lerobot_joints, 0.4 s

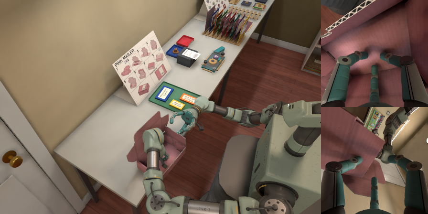R joints 14 33 -10 106 -78 66 93, 465 -117 141, 26 96 12, -3 -11 99, 69, tips 0 -41 146, 38 22 146, -38 22 146. L joints 74 17 -79 86 -135 107 113, 518 20 19, -2 -14 -99, 17 98 -14, 33, tips 0 23 145, 22 -13 147, -21 -12 146. Torso joints 266. Base. Camera 270 568 1105, 26 -61 -75, -92 -39 0
{"right_j1.pos": 13.9, "right_j2.pos": 32.6, "right_j3.pos": -10.2, "right_j4.pos": 105.6, "right_j5.pos": -77.6, "right_j6.pos": 66.5, "right_j7.pos": 92.6, "right_grip.pos": 49, "right_thumb_x.pos": 0.0, "right_thumb_y.pos": -40.9, "right_thumb_z.pos": 146.2, "right_index_x.pos": 37.9, "right_index_y.pos": 21.8, "right_index_z.pos": 146.4, "right_middle_x.pos": -37.8, "right_middle_y.pos": 21.6, "right_middle_z.pos": 146.3, "left_j1.pos": 74.1, "left_j2.pos": 17.0, "left_j3.pos": -79.1, "left_j4.pos": 85.6, "left_j5.pos": -135.4, "left_j6.pos": 106.6, "left_j7.pos": 113.0, "left_grip.pos": 23, "left_thumb_x.pos": 0.0, "left_thumb_y.pos": 23.0, "left_thumb_z.pos": 145.2, "left_index_x.pos": 22.0, "left_index_y.pos": -12.7, "left_index_z.pos": 147.1, "left_middle_x.pos": -21.1, "left_middle_y.pos": -12.5, "left_middle_z.pos": 146.3, "t1.pos": 266.0, "forward.pos": 0.0, "left.pos": 0.0, "turn_left.pos": 0.0}

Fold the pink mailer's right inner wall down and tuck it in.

{"right_j1.pos": 12.4, "right_j2.pos": 31.3, "right_j3.pos": -11.0, "right_j4.pos": 101.5, "right_j5.pos": -76.3, "right_j6.pos": 68.4, "right_j7.pos": 86.1, "right_grip.pos": 49, "right_thumb_x.pos": 0.0, "right_thumb_y.pos": -42.7, "right_thumb_z.pos": 146.2, "right_index_x.pos": 38.2, "right_index_y.pos": 22.4, "right_index_z.pos": 146.3, "right_middle_x.pos": -37.9, "right_middle_y.pos": 21.9, "right_middle_z.pos": 146.7, "left_j1.pos": 71.5, "left_j2.pos": 17.2, "left_j3.pos": -78.5, "left_j4.pos": 84.3, "left_j5.pos": -135.1, "left_j6.pos": 104.1, "left_j7.pos": 111.9, "left_grip.pos": 31, "left_thumb_x.pos": 0.0, "left_thumb_y.pos": 40.7, "left_thumb_z.pos": 151.2, "left_index_x.pos": 21.8, "left_index_y.pos": -12.7, "left_index_z.pos": 147.1, "left_middle_x.pos": -21.8, "left_middle_y.pos": -12.9, "left_middle_z.pos": 146.3, "t1.pos": 265.3, "forward.pos": -0.1, "left.pos": 0.1, "turn_left.pos": 0.0}
